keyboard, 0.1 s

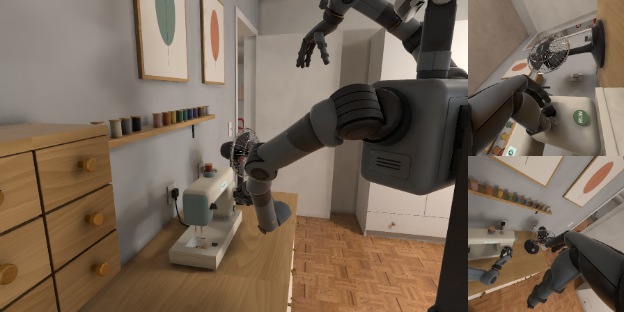R 273 -96 1045, 0 100 0, -51 0 86, 96, tips 17 -13 122, 29 106 124, 6 107 125, -18 107 121. L 20 435 1181, -92 17 36, -20 57 -79, 31, tips 17 -23 123, 26 -70 125, 6 -70 124, -13 -40 67. Camera 585, 0 22 98, 100 1 0

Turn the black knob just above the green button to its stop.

L> x6 thumb 0 -4 0 index -1 6 0 middle 0 4 1
